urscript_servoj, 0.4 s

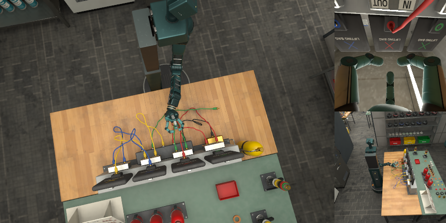R joints 106 5 112 -30 -30 -30, -51 -531 280, 7 -93 35, 88 23 42, 35, tips 0 -26 137, 23 13 137, -22 13 136. Torso joints 623. Base. Camera -122 -563 1482, 3 14 -99, 98 -22 0
servoj([1.8488, 0.0803, 1.9613, -0.5281, -0.5292, -0.5247])
rq_move(194)
set_thumb([0.000, -0.026, 0.137])
set_index([0.023, 0.013, 0.137])
set_middle([-0.022, 0.013, 0.136])
set_torso([0.623])
set_base([0.000, 0.000, 0.0000])

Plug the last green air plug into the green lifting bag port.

servoj([1.7202, 0.0163, 2.1248, -0.2508, -0.9032, -0.1447])
set_thumb([0.000, -0.027, 0.137])
set_base([0.000, 0.000, -0.0001])
